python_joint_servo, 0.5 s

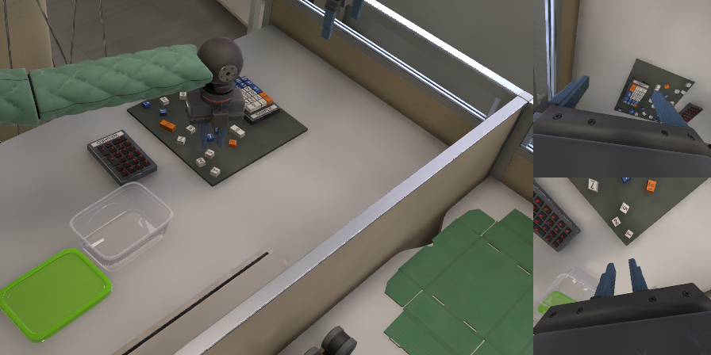R joints 73 38 -78 101 -104 93 -83, 780 -126 141, 0 0 -100, 58 82 0, 24. L joints 85 47 -79 98 87 -97 50, 820 259 286, 0 0 -100, 0 -100 0, 110. Torso joints 663. Camera 1389 -927 1088, -35 60 -72, 78 61 13
right.servo_j([1.270, 0.666, -1.368, 1.771, -1.807, 1.628, -1.452])
right.gripper.move(0.024)
left.servo_j([1.491, 0.824, -1.384, 1.710, 1.527, -1.700, 0.878])
left.gripper.move(0.110)
torso.move(0.663)

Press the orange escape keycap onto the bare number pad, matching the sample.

right.servo_j([1.186, 0.490, -1.400, 1.734, -1.919, 1.601, -0.952])
left.servo_j([1.491, 0.824, -1.384, 1.711, 1.527, -1.700, 0.879])
